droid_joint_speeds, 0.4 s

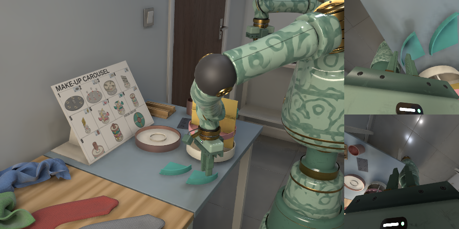R joints 57 85 -56 124 122 -111 -55, 334 -398 1081, -2 -1 -100, -78 -63 2, 18. L joints 74 47 -120 110 75 -65 -38, 327 234 833, -1 -1 -100, 73 -68 0, 21. Torso joints 430. Base. Camera 33 1161 1440, 38 -84 -40, -90 -43 3

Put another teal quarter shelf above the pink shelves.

[0.00, 0.00, 0.00, -0.01, 0.00, 0.00, -0.01, 0.84, -0.06, -0.05, 0.00, -0.08, -0.06, 0.03, 0.01, 0.81, 0.000, 0.000, 0.000, 0.000]
